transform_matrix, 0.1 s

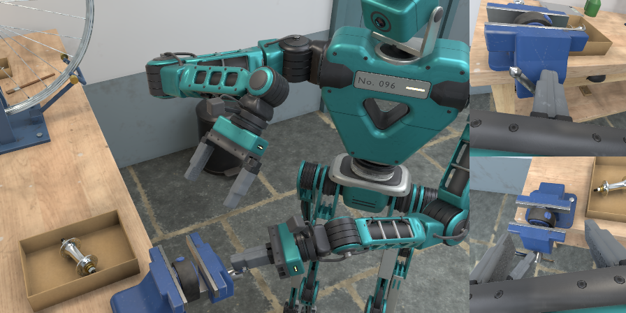R 465 -275 246, 64 -30 -71, -43 -90 0, 94. L 492 -216 87, 40 -88 -27, -91 -42 2, 0. Camera 1047 -21 841, -73 -26 -64, -33 94 -1
right matrix: 0.637 -0.427 0.642 0.465 -0.303 -0.904 -0.301 -0.275 0.708 -0.003 -0.706 0.246; gripper: 0.094
left matrix: 0.129 -0.907 0.401 0.492 -0.235 -0.421 -0.876 -0.216 0.963 0.019 -0.268 0.087; gripper: 0.000

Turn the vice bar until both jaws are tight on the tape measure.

right matrix: 0.639 -0.427 0.640 0.467 -0.302 -0.904 -0.302 -0.274 0.707 -0.001 -0.707 0.245
left matrix: 0.112 -0.897 0.427 0.526 -0.225 -0.442 -0.868 -0.188 0.968 0.001 -0.251 0.054; gripper: 0.001
